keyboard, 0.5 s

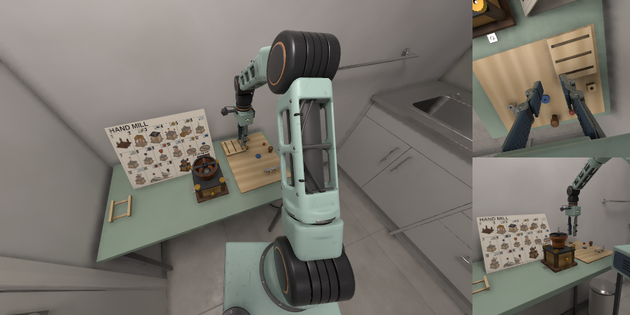R 29 560 587, 0 100 -1, -33 1 94, 36. Base. Camera 690, 0 77 64, 100 0 0

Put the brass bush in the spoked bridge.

> d34 f64 w43 q1
